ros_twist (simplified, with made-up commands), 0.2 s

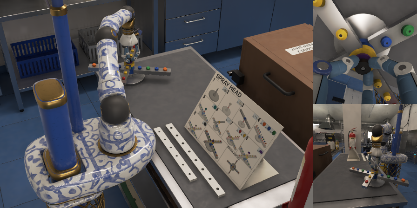R 339 549 128, 0 -3 -100, -4 -100 3, 19, tips 0 -19 146, 12 8 145, -12 14 146. Base. Camera -296 -1123 1206, 34 72 -61, 90 -43 0

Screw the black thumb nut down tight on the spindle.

twist: {linear: {x: 0.000, y: 0.000, z: 0.000}, angular: {x: 0.00, y: 0.00, z: 0.00}}
gripper: {position: 0.006}
thumb: {thumb_x: -0.008, thumb_y: -0.058, thumb_z: 0.025}
index: {index_x: 0.071, index_y: 0.004, index_z: 0.034}
middle: {middle_x: -0.043, middle_y: 0.098, middle_z: 0.045}
cmd_vel: {linear: {x: -0.001, y: 0.000}, angular: {z: 0.01}}
